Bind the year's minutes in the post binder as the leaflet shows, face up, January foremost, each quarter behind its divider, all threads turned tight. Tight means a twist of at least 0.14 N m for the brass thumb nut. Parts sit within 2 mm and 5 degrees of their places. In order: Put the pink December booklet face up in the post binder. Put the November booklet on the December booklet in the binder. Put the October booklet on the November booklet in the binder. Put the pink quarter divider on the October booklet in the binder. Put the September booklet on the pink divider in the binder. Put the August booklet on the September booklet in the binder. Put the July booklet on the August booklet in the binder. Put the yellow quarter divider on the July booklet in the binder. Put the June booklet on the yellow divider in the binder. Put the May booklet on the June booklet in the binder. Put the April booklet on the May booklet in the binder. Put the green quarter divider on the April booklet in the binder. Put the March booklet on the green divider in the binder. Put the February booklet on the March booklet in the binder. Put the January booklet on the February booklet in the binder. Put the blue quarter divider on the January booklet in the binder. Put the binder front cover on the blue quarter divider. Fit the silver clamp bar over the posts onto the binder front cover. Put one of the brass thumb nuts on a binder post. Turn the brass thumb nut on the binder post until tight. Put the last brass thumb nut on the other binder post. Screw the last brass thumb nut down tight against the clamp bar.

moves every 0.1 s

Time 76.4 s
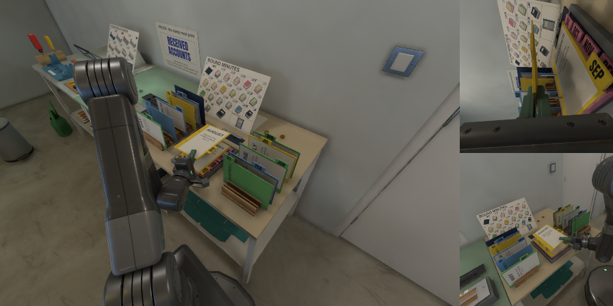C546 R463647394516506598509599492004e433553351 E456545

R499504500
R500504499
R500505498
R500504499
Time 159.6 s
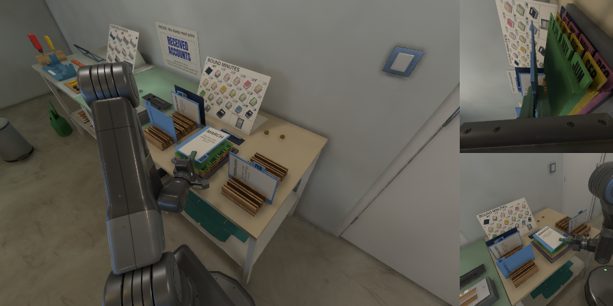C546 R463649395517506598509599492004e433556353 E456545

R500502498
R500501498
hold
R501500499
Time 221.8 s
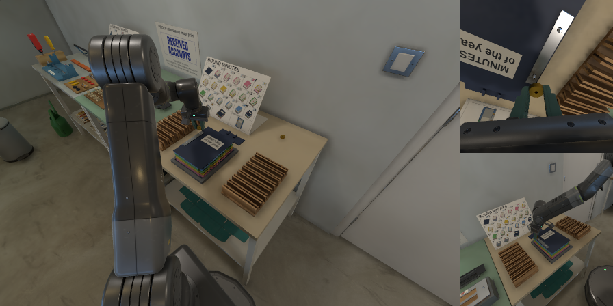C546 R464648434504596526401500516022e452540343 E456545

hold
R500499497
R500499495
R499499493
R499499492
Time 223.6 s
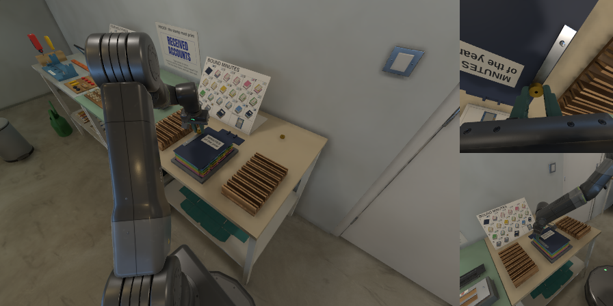C546 R464650431504596526401500516033e452538342 E456545

hold
hold
hold
R500498499500496500500
R500498499499489500500
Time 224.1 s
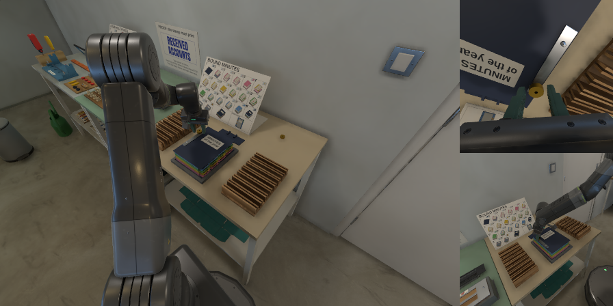C546 R463650431503597526401500512035e452539342 E456545

R499499498497477500500
R499500498494463499500
R498500498493453498500
R498500498492449497500
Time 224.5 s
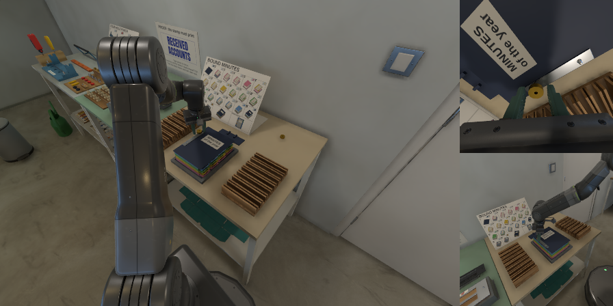C546 R463651431493598516410501457035e454541344 E456545

R499499498492447495500
R500500497493447493500
R500500497495447492500
R500500497497447493500
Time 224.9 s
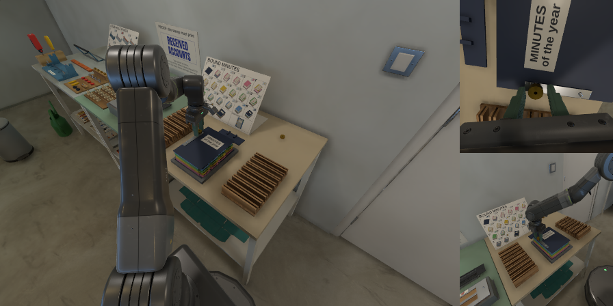C546 R463651430496600502466501406035e454545349 E456545

R501499499499447495500
R501499499500447497500
R500499499500447498500
R500499498500447499500
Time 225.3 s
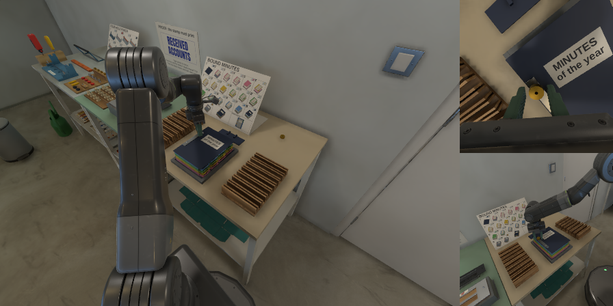C546 R463651430500600500542500409035e453547350 E456545

R500499499500447500500
R500499499501447500500
R500499499501455500465
R500498499500468500500
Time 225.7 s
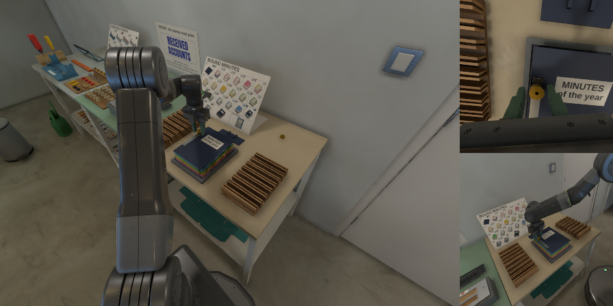C546 R463651430500600501591500458035e453546350 E456545

R500499499500482500500
R500499499500493500500
R500499498
hold
hold
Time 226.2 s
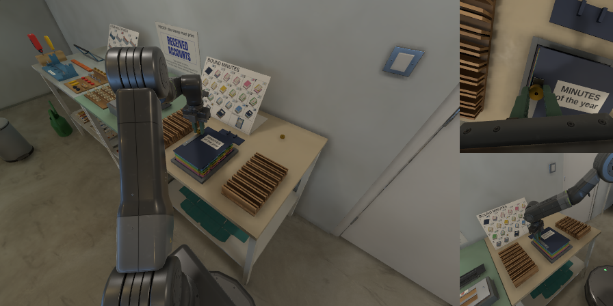C546 R463651430500600500595500468022e453547350 E456545

hold
hold
R499499499500516500500
R499499499500533500500
R499499499500547500500
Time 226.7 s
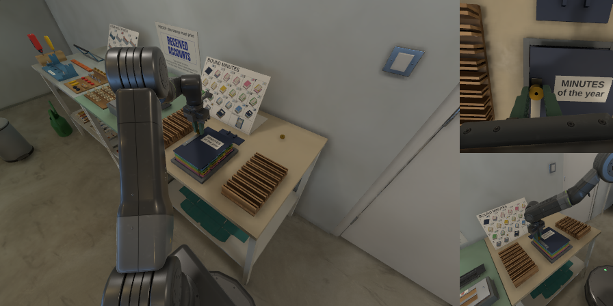C546 R463651430500600500580500440022e453547350 E456545

R499499499500555500500
R500499499501559500500
R500499499501560500500
R500499499500560501500
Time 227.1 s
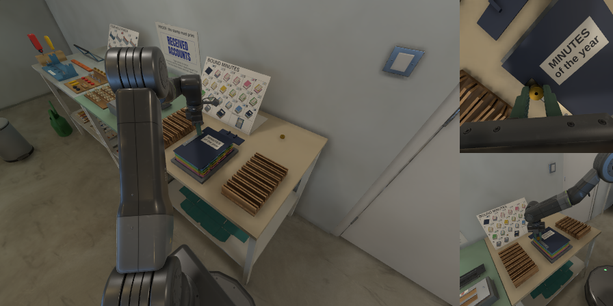C546 R463651430500600500507500400022e453547350 E456545

R500499498500560501500
R499499498500560500500
R499499498500560500500
R499499498500560501500
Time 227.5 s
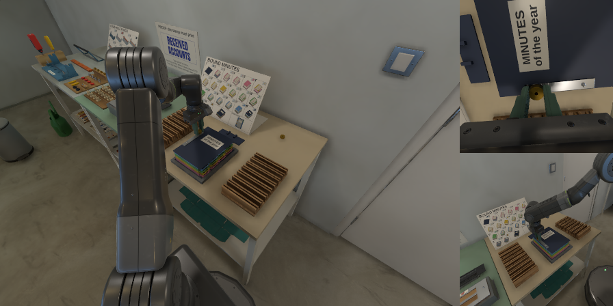C546 R463651430500600500427500431022e453547350 E456545

R500499498500560500500
R500499498500560500500
R499499498501560501500
R499499498501560500500
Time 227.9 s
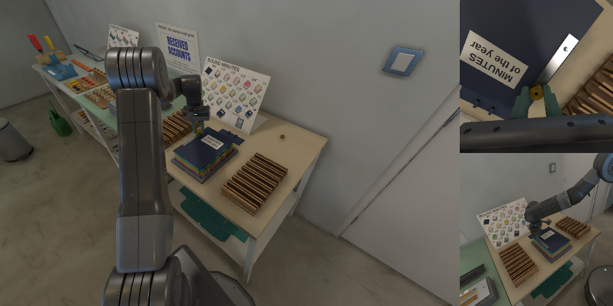C546 R463651430500600501401500513022e453546349 E456545

R499499498500560501500
R499499498500560501500
R499499498500560501500
R499499498500559501500
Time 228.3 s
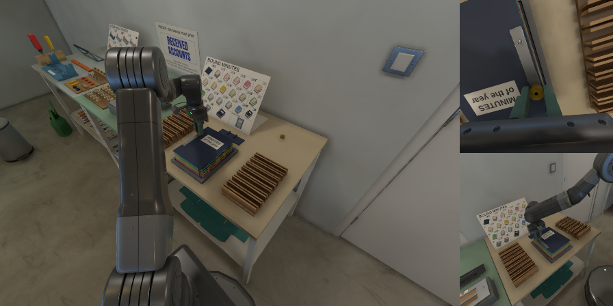C546 R463651430500600500447500585022e453547349 E456545

R499499498500559501500
R499499498500560501500
R499499498501560501500
R499499498501560501500
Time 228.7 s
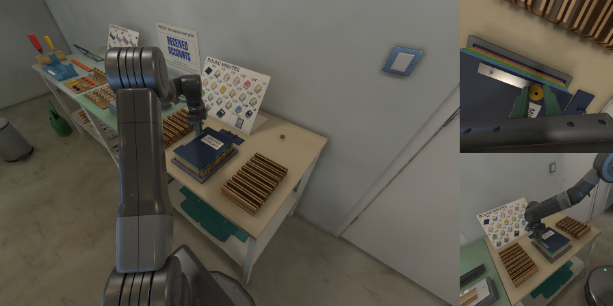C546 R463651430500600500531500595022e453547350 E456545

R499499499500560501500
R499499499500560500500
R499499499501557500510
R499499499501540501509
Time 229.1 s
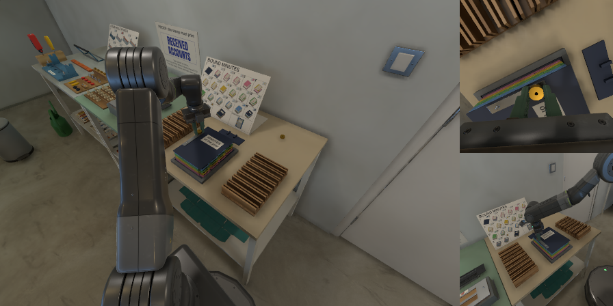C546 R463651430500600500591500541022e453547350 E456545

R499499499500522501500
R499499499500509500500
hold
hold
hold
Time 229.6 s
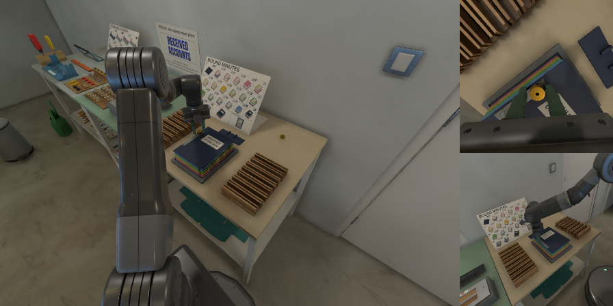C546 R463651430500600500595500530031e453547350 E456545

hold
hold
R500498499500484500500
R500498499500466500500
R500499498500453500500
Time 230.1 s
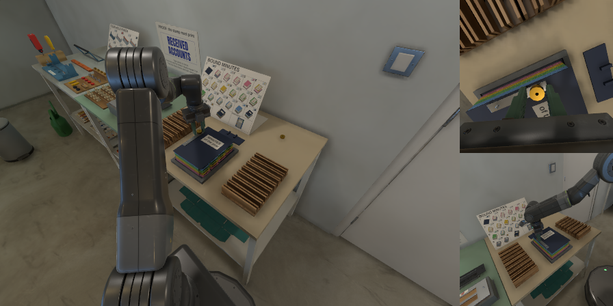C546 R463651430500600500581500559031e453547350 E456545

R501499498500446500500
R500499499500442500500
R500499499500440500500
R500499499500440500500
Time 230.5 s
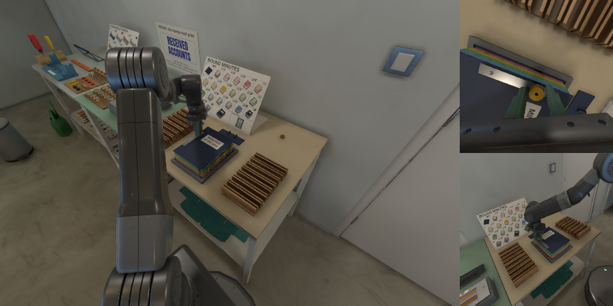C546 R463651430500600500520500598031e453547350 E456545

R500499499501441500500
R500499499501441500500
R500499498500441499500
R500499498500441499500
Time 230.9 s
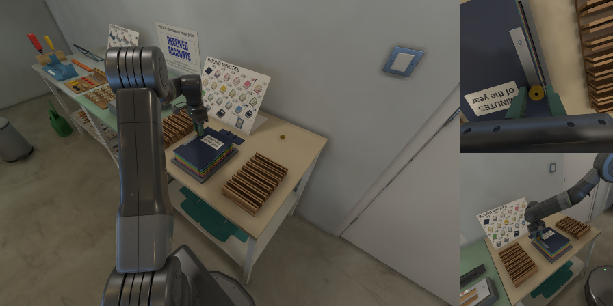C546 R463651430500600501430500571031e453546349 E456545

R500499499500441500500
R500499499500441500500
R500499499500441500500
R500499499500440499500
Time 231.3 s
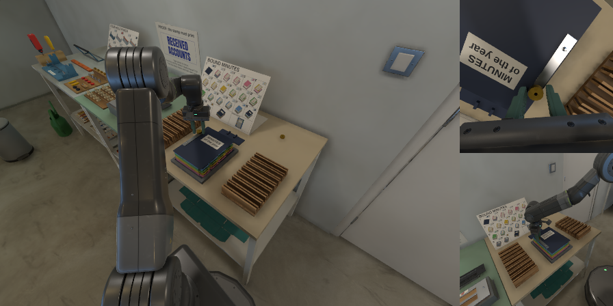C546 R463651430500600501400500492031e453546350 E456545

R501499499500440499500
R500499499500441500500
R500499499500441500500
R500499498500441500500
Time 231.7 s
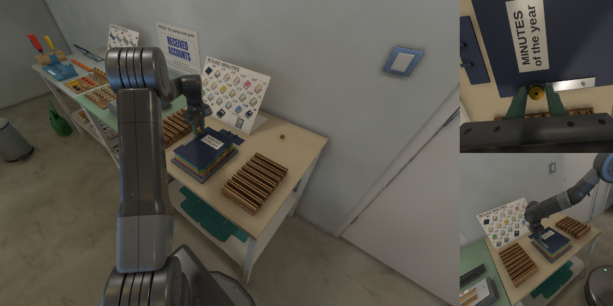C546 R463651430500600500442500418031e453547350 E456545

R500499498500441499500
R500499499500441499500
R500499499500440500500
R500499499500440500500
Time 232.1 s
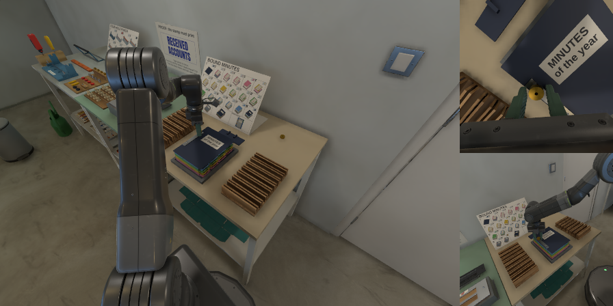C546 R463651430500600500525500403031e453547350 E456545

R500498499501441500500
R500498499501441500500
R500499498500444500469
R500500498500460500500
